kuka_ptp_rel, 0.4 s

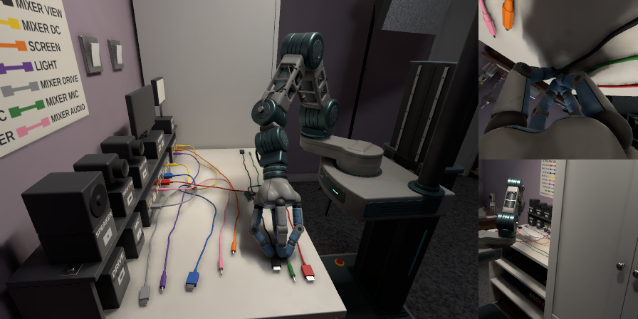R joints 48 -90 32 116 -29 0 -123, 410 311 26, 2 67 -74, -99 10 6, 17, tips 0 -25 157, 7 0 158, 0 11 160, -5 0 157. Torso joints 542. Base. Camera 553 721 430, -10 -91 -40, -99 10 1

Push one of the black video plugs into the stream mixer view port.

PTP_REL {A1 -0.08, A2 0.12, A3 -4.05, A4 0.23, A5 -0.07, A6 3.34, A7 1.80}
GRIP(2.4)
SET_thumb({thumb_x 0.0, thumb_y -15.1, thumb_z 13.6})
SET_index({index_x 18.9, index_y 0.0, index_z 27.0})
SET_middle({middle_x 0.0, middle_y 17.8, middle_z 27.9})
SET_ring({ring_x -18.7, ring_y 0.0, ring_z 26.9})
